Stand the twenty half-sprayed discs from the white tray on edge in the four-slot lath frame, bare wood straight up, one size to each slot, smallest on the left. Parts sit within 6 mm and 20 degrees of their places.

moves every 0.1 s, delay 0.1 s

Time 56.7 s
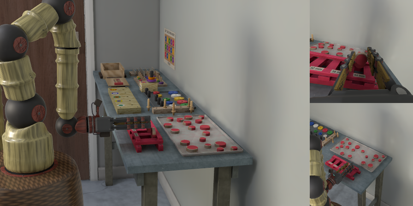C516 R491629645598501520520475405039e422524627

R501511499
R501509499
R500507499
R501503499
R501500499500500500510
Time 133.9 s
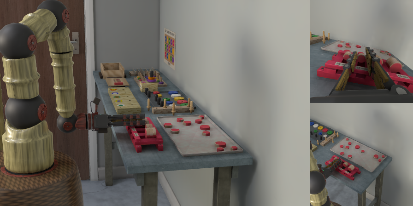C516 R486636674598502521521473406028e413531641

R502499499500500500507
hold
hold
hold
hold
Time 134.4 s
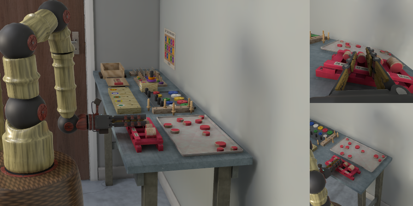C516 R487636674598502521521472406033e414532641

hold
hold
R500492498
R501486499501500501500
R505480499505501505500
R510478500511501511500
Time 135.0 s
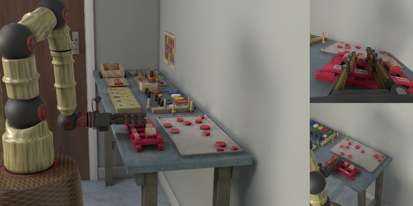C516 R487633674598503521521474406035e413530639

R518481501519504521500
R525486501526508529506
R527492502529513533500
R526497503528517535500
R523500504527521535500
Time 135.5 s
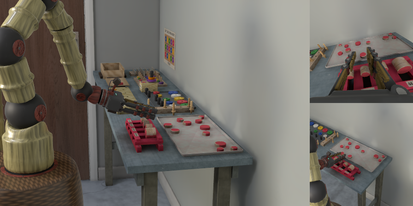C516 R498627675591537515508519402035e410513618

R521500504524524533500
R518501503521524529500
R516502503517523525500
R514503501514523522500
R513503501512523520500
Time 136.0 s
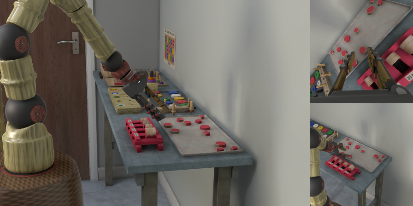C516 R508628677565576504454544423041e415503615

R512504500511525520500
R512506499511527521500
R514507500512532523500
R515509501512535525500
R515512502510536525500
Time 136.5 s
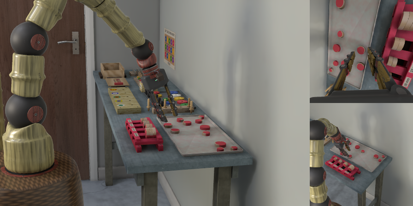C516 R516631678533594497411530466041e429502622

R514514501508535523500
R510516500506528518500
R506514499504519512500
R502509499502510505500
hold
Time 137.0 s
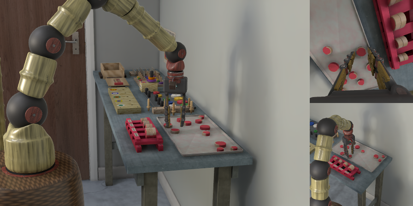C516 R522639679500600499401500515041e448511628

hold
hold
R500504498
R500508498
R499509498
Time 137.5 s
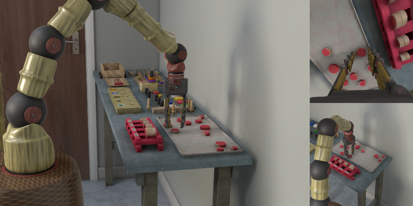C516 R522641679500600500401500516041e449512629

R500506499
R502502499
R505499498
R509498497
R511499497
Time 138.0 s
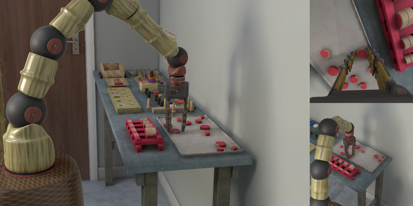C516 R523643678500600500401500516041e451513630

R510499497
R508498497
R503497496
R498498495
R496499492
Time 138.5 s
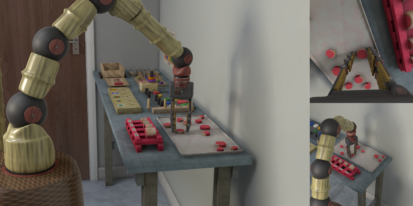C516 R527643677500600500401500516041e454515630

R497498490
R499498491
R499498494
R499499496
hold
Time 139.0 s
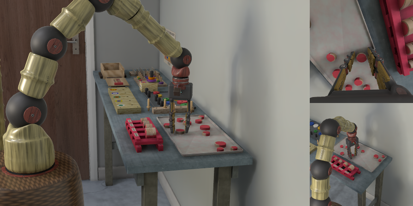C516 R526643674500600500401500516041e453514628

hold
hold
R499498498500498501500
R499499498500497501500
R500501498
R500503499500499500492
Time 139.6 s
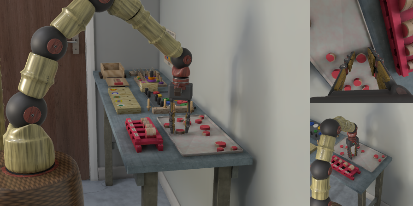C516 R526643674499600500401500514041e453514628

R500502499
hold
hold
hold
hold
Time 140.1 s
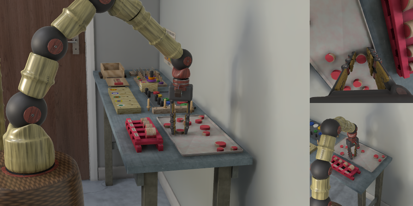C516 R526645674499600499401500513034e453514628

R499499499500500500490
R499499499500500500490
R499499498500500500490
hold
hold
